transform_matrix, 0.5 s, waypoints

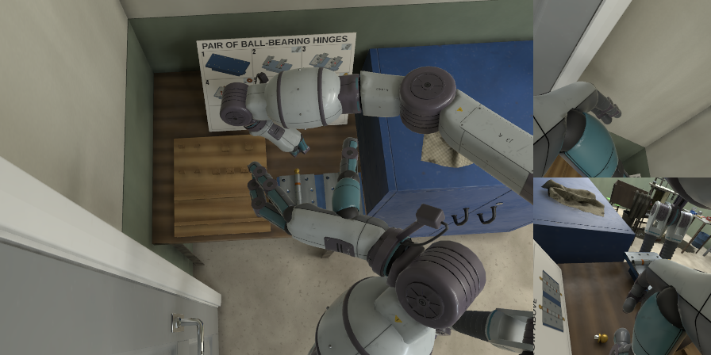R 691 -409 71, -7 -19 -98, -94 34 0, 14, tips 24 34 133, 26 82 135, 8 54 93. L 616 -145 706, 43 -82 -37, -85 -51 15, 119, tips 21 14 152, 30 -130 154, 6 -130 154. Base. Camera 602 88 1385, 8 -27 -96, -96 -29 0
right matrix: -0.335 -0.940 -0.065 0.691 -0.922 0.341 -0.186 -0.409 0.197 -0.002 -0.980 0.071; gripper: 0.014; thumb: 0.024 0.034 0.133; index: 0.026 0.082 0.135; middle: 0.008 0.054 0.093
left matrix: 0.308 -0.848 0.432 0.616 -0.249 -0.510 -0.823 -0.145 0.918 0.146 -0.368 0.706; gripper: 0.119; thumb: 0.021 0.014 0.152; index: 0.030 -0.130 0.154; middle: 0.006 -0.130 0.154
base: 0.000 0.000 0.000

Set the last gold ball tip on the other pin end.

right matrix: -0.246 -0.968 -0.052 0.695 -0.945 0.251 -0.208 -0.411 0.214 -0.002 -0.977 0.035; index: 0.026 0.083 0.135
left matrix: 0.306 -0.848 0.433 0.616 -0.247 -0.510 -0.824 -0.146 0.920 0.145 -0.365 0.707; thumb: 0.021 0.013 0.152
